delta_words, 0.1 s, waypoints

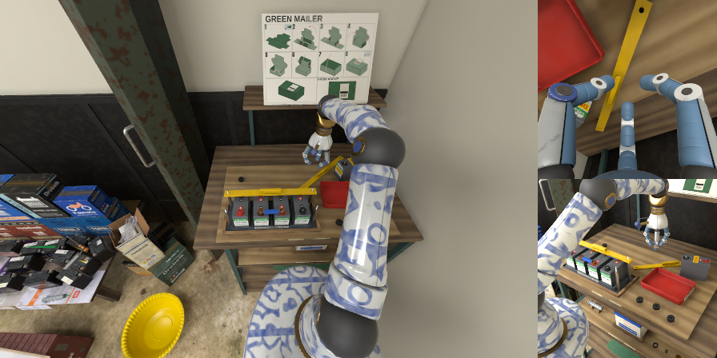R 202 570 617, -1 100 -2, -54 1 84, 36, tips 0 -26 146, 22 13 146, -22 13 147. Base. Camera 1549, 0 74 67, 100 0 0

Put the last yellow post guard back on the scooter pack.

R right 41 down 24 away 33 tipaway 1 ccw 5 open 1t500500500i501500500m500500499 B500500500
